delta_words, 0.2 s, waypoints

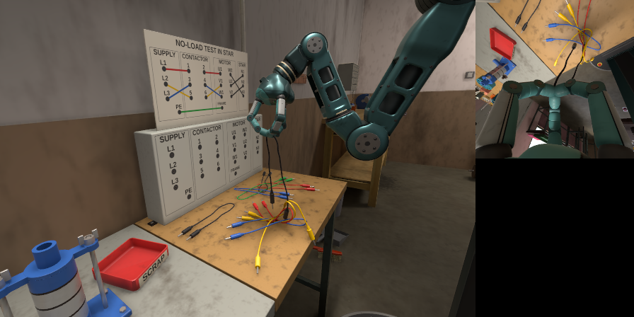R 74 105 564, -20 94 -28, 95 12 -29, 0, tips 0 -7 136, 6 3 136, -6 4 136. Base. Camera 381, -1 27 96, 100 4 0

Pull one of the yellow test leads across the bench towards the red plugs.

R right 0 tipaway 0t500510492i487492489m512493489
